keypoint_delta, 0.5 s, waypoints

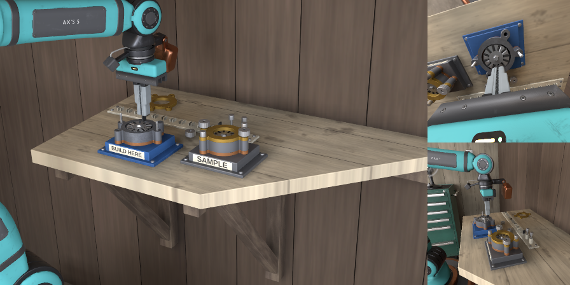R -174 616 1533, 0 100 0, -87 0 50, 3. Camera 712, -1 42 91, 100 2 0

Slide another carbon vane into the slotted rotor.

R501509501496500502504500498
